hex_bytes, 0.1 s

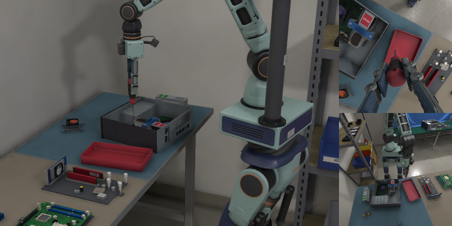R -133 656 1828, -1 100 -1, 31 0 -95, 29. Base. Camera 945, 0 38 92, 100 0 0

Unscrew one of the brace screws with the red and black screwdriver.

8BC6FB7FF80980B87BDC0800800800
